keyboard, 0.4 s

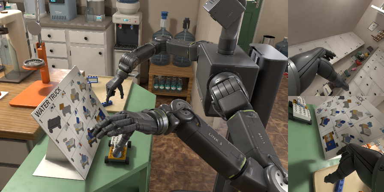R -120 603 1081, 0 100 0, -78 0 -62, 50, tips 13 -3 104, 13 82 105, 5 37 62, -9 34 55, -18 33 50. L -68 352 436, -69 50 -52, 40 87 30, 81, tips 13 10 103, 18 -89 104, 3 -90 105, -11 -90 102, -24 -88 86. Base. Camera 690, 2 47 88, 100 -4 0

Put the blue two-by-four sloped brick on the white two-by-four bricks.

R> a41 f16 w52 e1 x1
